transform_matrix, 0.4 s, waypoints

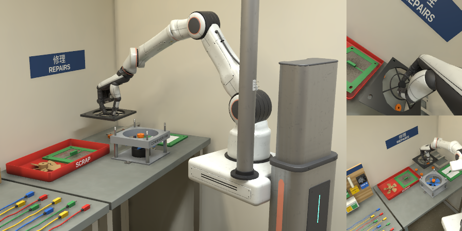R 795 128 155, 5 2 -100, 92 40 5, 12, tips 21 42 177, 22 88 178, 9 63 90, -14 60 80, -31 60 72. Base. Camera -953 1188 605, 75 -62 -23, -64 -77 0
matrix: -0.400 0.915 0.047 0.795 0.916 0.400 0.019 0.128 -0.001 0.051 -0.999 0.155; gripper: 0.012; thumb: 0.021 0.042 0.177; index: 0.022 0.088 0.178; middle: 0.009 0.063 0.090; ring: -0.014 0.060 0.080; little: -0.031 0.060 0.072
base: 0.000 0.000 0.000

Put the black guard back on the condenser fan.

matrix: -0.402 0.915 0.041 0.743 0.916 0.401 0.018 0.127 0.000 0.045 -0.999 0.215; gripper: 0.000; thumb: 0.022 0.058 0.173; index: 0.024 0.073 0.174; middle: 0.009 0.063 0.089; ring: -0.015 0.062 0.079; little: -0.030 0.059 0.073
